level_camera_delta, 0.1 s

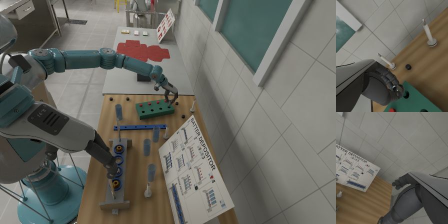R -127 314 179, 0 100 0, 99 0 -16, 96, tips 15 -12 123, 21 106 124, 4 106 125. L 97 758 907, -1 100 0, -99 -1 -11, 13, tips 15 -32 124, 25 -59 126, 7 -61 126. Base. Camera 856, 8 69 72, 99 -11 0

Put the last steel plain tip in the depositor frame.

L490488481500500500488t502487496i498507498m500506498 B500500500
